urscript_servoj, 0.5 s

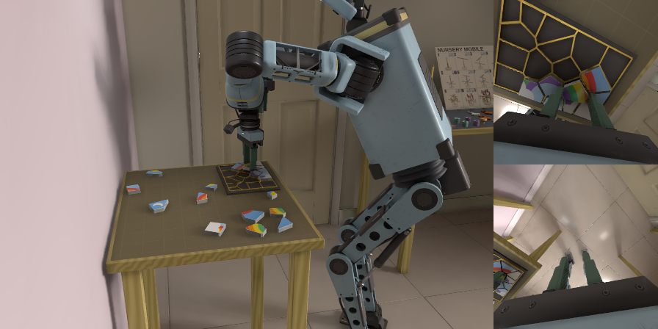R joints 107 26 -76 104 -97 101 75, 477 -88 151, 0 1 -100, 0 -100 -1, 27. L joints -42 137 44 124 85 -56 -57, 402 223 39, 0 0 -100, 73 -69 0, 47. Torso joints 400. Base. Camera -124 1465 542, 37 -86 -35, -92 -39 -1
servoj([1.8679, 0.4607, -1.3252, 1.8068, -1.6870, 1.7613, 1.3139]) # right
rq_move(191) # right
servoj([-0.7329, 2.3990, 0.7708, 2.1645, 1.4911, -0.9723, -0.9893]) # left
rq_move(146) # left
set_torso([0.400])
set_base([0.000, 0.000, 0.0000])

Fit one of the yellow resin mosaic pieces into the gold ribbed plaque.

servoj([-0.7508, 2.4072, 0.7635, 2.1555, 1.4712, -0.9582, -0.9789]) # left
rq_move(157) # left
set_base([0.000, 0.000, 0.0001])
